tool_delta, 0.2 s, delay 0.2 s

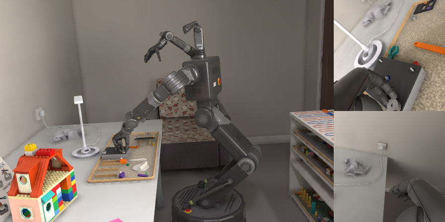R -122 218 2477, -12 91 -40, -96 0 29, 96, tips 15 -12 123, 21 106 124, 4 106 125, -13 107 122, -28 104 102. L -287 639 1717, 0 100 2, 78 1 -63, 17, tips 15 -31 124, 24 -63 125, 6 -62 126, -10 -41 57, -21 -40 52. Base. Camera 696, -2 24 97, 100 7 0

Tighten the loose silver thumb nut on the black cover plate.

R500500500 L500500500500500536485t502484495i498509497m500509496r499497499l500499499
